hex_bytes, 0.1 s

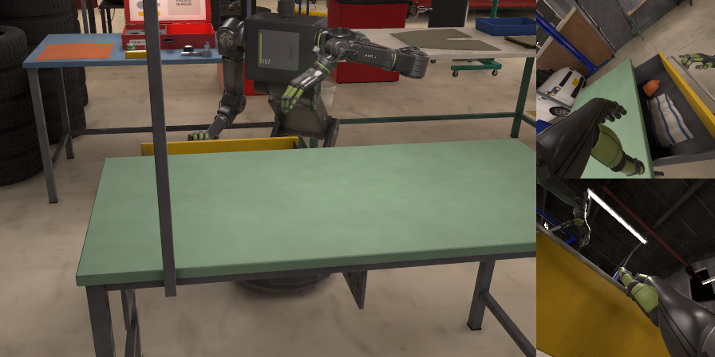R -223 832 1958, 15 15 -98, 4 -99 -14, 0, tips 65 95 80, 23 80 105, 5 81 107, -13 78 106, -36 112 97. L 108 598 1793, -7 100 -4, 91 8 40, 88, tips 15 5 124, 21 -98 126, 4 -98 125, -12 -98 121, -28 -99 105. Base. Camera 1529, 1 43 90, 100 -1 0

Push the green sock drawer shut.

7FF8288EB7F47FC80EFFF8008008008008008008008008008008008008008008008038037FE800800800152800800800800800800800800800800800800800800800800800800
